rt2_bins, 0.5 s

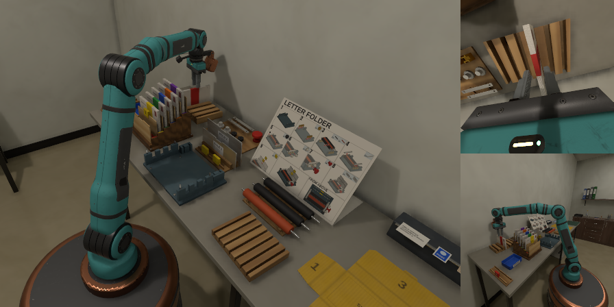R 749 343 143, 0 0 -100, 15 99 0, 27. Camera -162 -809 802, 58 56 -59, 72 -69 6

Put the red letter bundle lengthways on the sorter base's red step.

0 128 129 118 128 128 128 193
